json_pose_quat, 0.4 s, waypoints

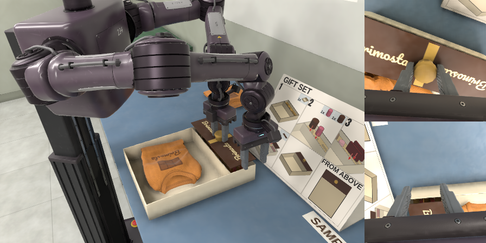R 519 -46 142, 0 0 -100, -80 -60 0, 50. L 396 120 104, 0 0 -100, 79 -61 0, 38. Base. Camera 537 -709 706, -26 80 -54, 96 25 -9
{"right": {"position": [0.519, -0.046, 0.142], "rotation": [0.001, -0.894, 0.448, 0.001], "gripper": 0.050}, "left": {"position": [0.396, 0.120, 0.104], "rotation": [0.000, 0.897, 0.442, 0.001], "gripper": 0.038}, "base": [0.000, 0.000, 0.000]}

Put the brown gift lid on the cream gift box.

{"left": {"position": [0.395, 0.120, 0.096], "gripper": 0.000}}
